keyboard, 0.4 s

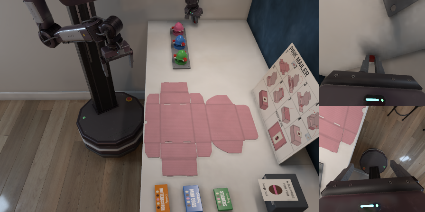R -185 713 845, 0 100 0, -86 0 -50, 110. L 240 878 1544, 24 91 35, -82 0 57, 15. Base. Camera 1698, 0 75 66, 100 1 0

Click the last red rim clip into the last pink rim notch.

L> d7 r4 s28 x3
